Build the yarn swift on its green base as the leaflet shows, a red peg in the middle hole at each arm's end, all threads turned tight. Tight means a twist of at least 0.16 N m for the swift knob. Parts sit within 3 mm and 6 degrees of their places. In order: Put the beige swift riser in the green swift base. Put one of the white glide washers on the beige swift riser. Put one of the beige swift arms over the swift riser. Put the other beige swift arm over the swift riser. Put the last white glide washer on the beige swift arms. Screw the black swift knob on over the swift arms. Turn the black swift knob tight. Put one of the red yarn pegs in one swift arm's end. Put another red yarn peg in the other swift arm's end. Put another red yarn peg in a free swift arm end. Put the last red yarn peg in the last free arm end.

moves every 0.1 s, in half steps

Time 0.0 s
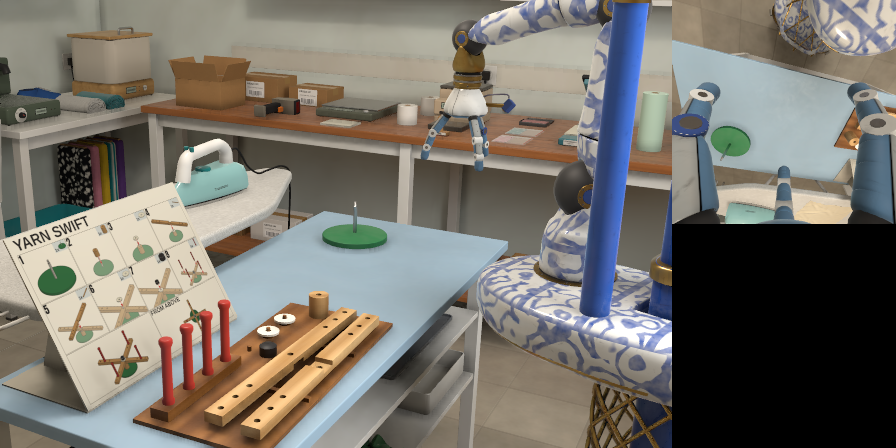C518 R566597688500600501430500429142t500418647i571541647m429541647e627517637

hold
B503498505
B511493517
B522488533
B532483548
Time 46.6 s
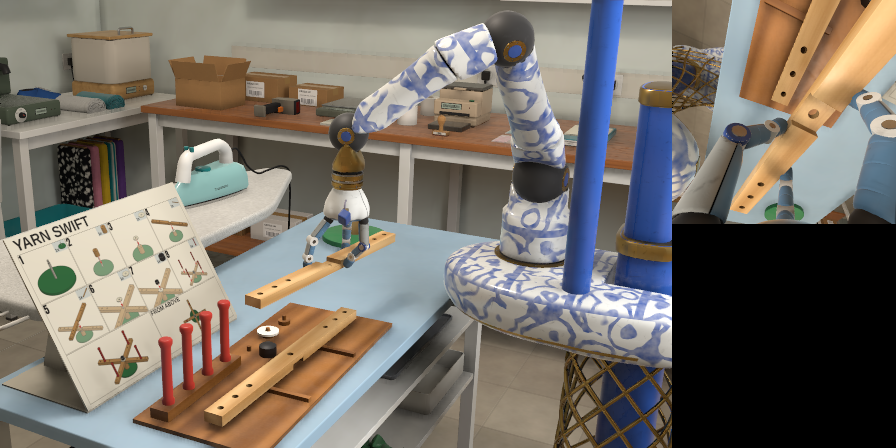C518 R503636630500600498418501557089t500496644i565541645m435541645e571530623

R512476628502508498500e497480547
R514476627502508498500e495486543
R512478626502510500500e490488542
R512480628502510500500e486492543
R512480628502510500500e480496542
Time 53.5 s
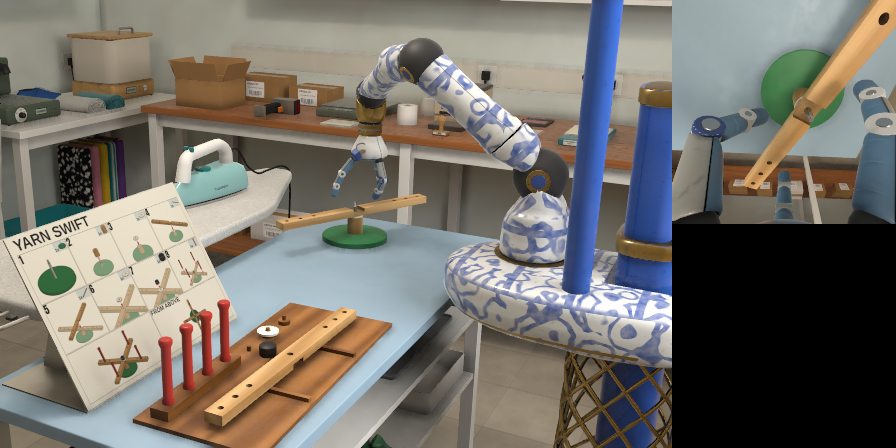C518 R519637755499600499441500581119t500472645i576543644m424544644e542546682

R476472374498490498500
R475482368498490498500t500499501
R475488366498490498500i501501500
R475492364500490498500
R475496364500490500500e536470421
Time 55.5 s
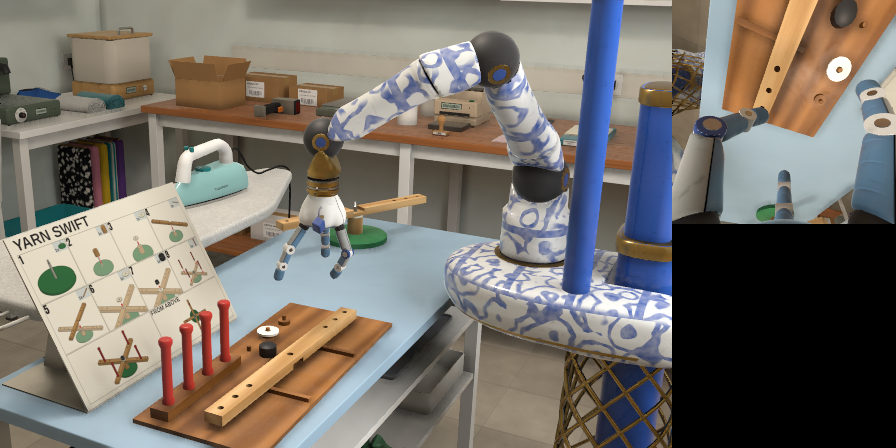C518 R491639616501600500417500555120t500472646i577544644m424544644e564540612

R474532373498490502500
R475538380498490500500
R480542400498490500500e483558456
R486544421498492502500e484552464
R490542451e488538478
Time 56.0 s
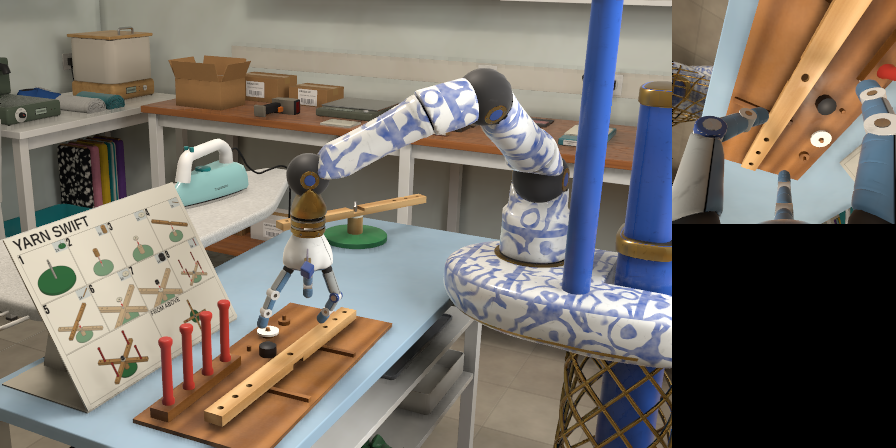C518 R485649588501600501412500548120t500472646i577544644m424544644e559554600

R492538477498498502500
R495522495498498500500
R498506498
hold
R500500502
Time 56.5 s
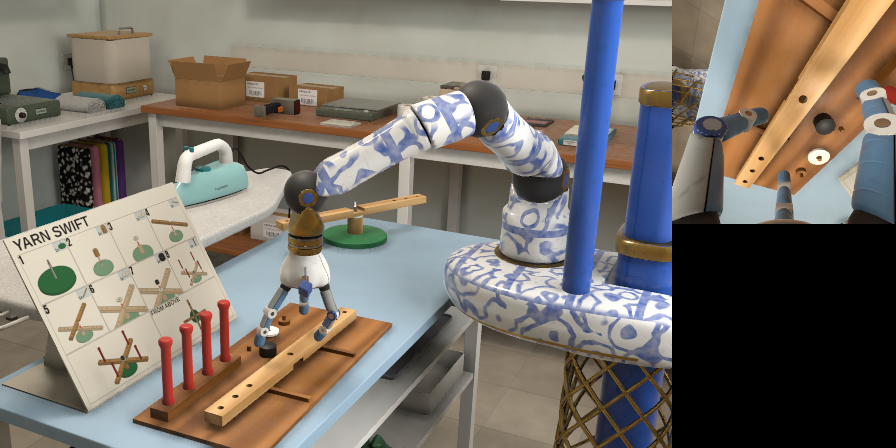C518 R484654584500600500412500547120t500472646i577544644m424544644e557558599

R500502502
R500512502
R500526502
R500536502500498500500
R500538502
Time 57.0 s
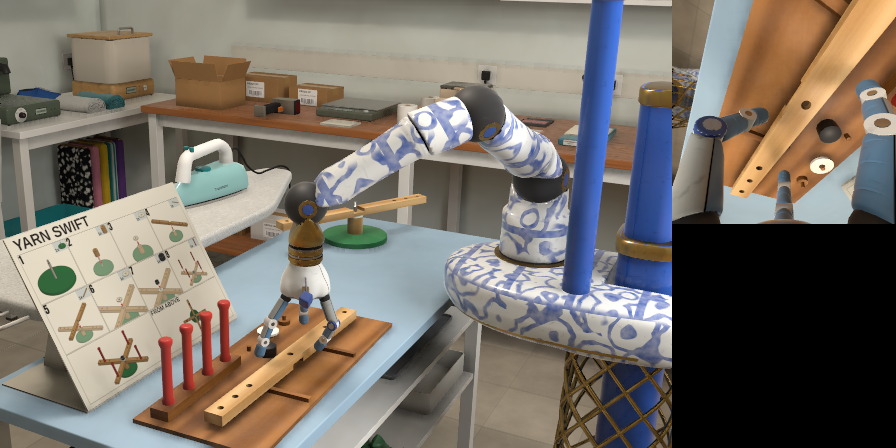C518 R485660585500600500412500547120t500472646i577544644m424544644e556560599

R500532502
R500524502
R500512500
R500504500
hold
hold
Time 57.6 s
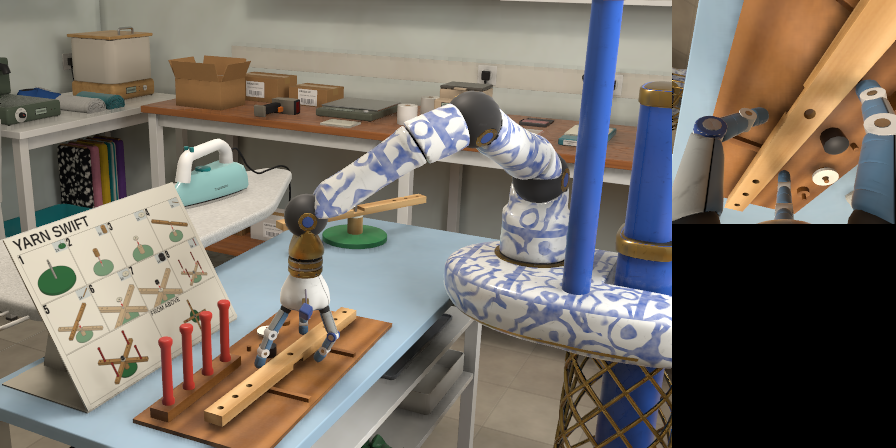C518 R485664585500600500411500547120t500472646i577544644m424544644e555562598

Rt500508503i496498501m504497502
Rt500512500
Rt500513499i496498501m504497501
Rt500517495i495497501m503498501
Rt500516494i495497501m503498500
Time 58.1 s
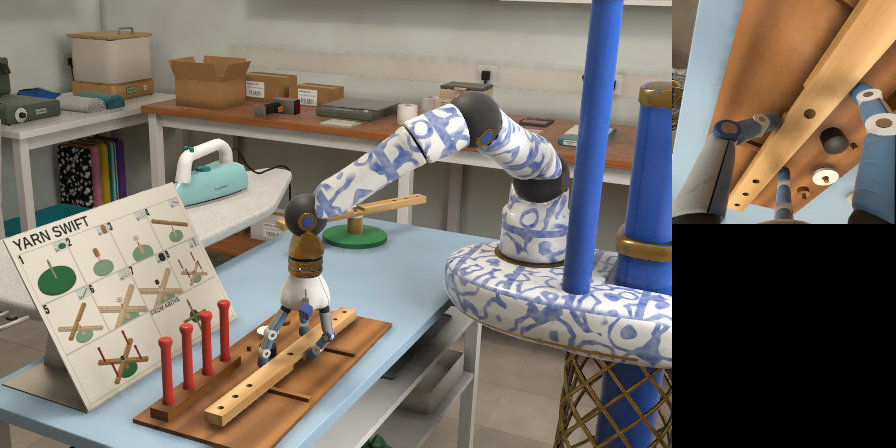C518 R485664585500600500411500547100t500489645i570541646m429541646e555562598

Rt500516494i495497501m504498501
Rt500516493i495497501
Rt500516491i494496501m505496501
Rt500518488i495495501m504494501
Rt500519486
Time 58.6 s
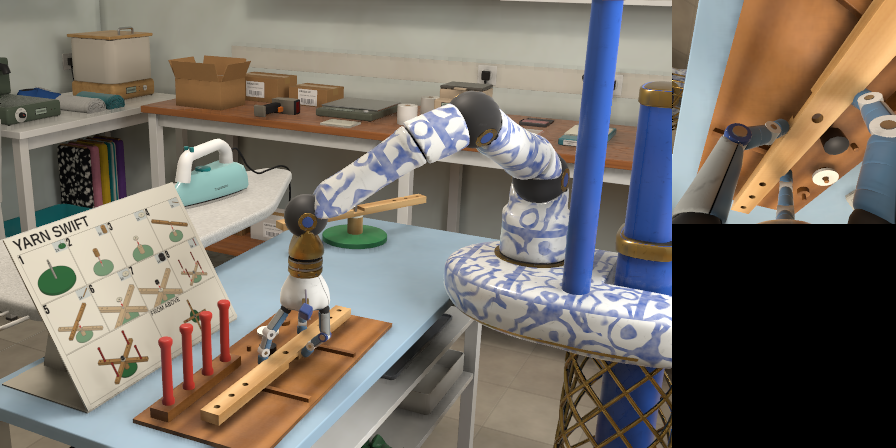C518 R485664585500600500411501546094t500499642i567544645m430544644e555562598

Ri496492502
Rm504491503
hold
hold
hold
R500496500
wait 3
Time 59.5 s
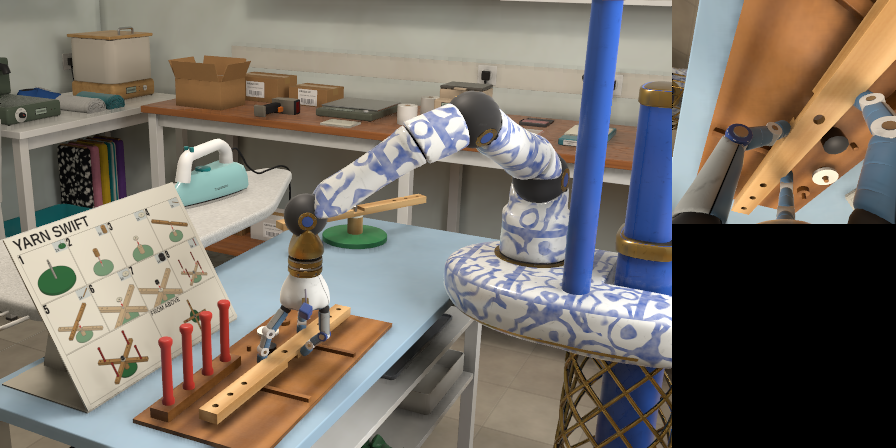C518 R484664585501600500411501547094t500500642i567545644m430545644e555562598

R500486500
R502474500
R502470500
R500472500
R500482500
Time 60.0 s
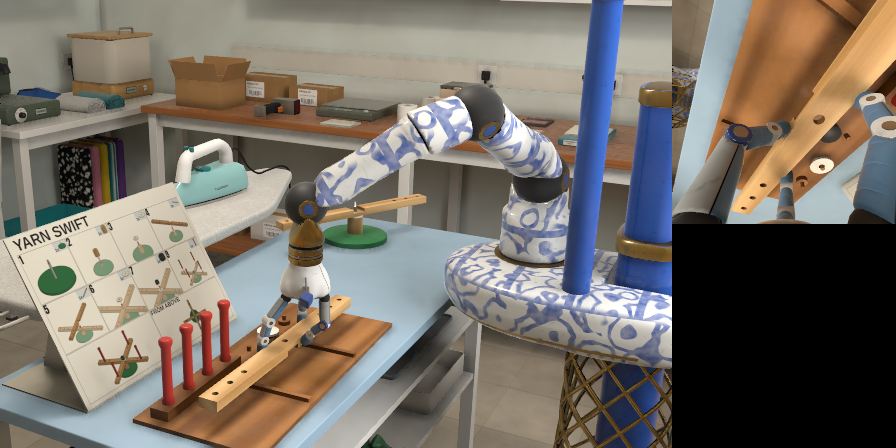C518 R485658585500600500411500547094t500500642i567545644m430545644e556559599

hold
hold
hold
hold
R502478510500498502500
R502458526500494502500
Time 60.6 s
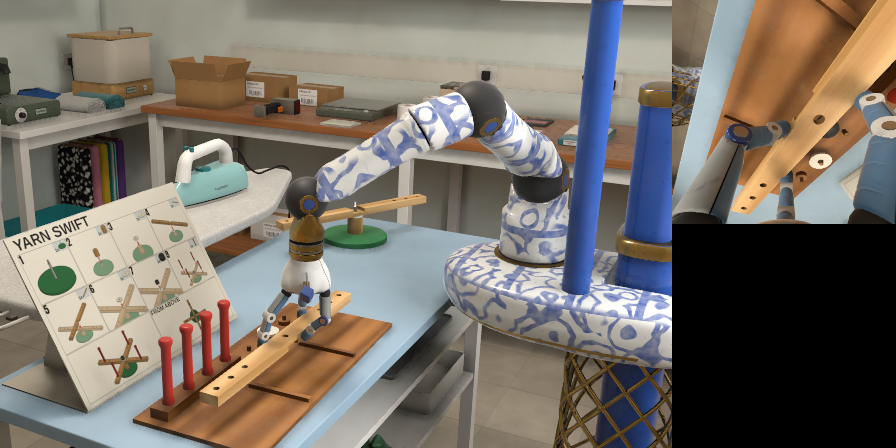C518 R485655586500600500411500545094t500500642i567545644m430545644e557558599

R506446552500488500500e514456524
R508446578500484500500e514450534
R512450601500482500500e513442546
R515452619500482500500e509440557
R516458627500480498500e508444562
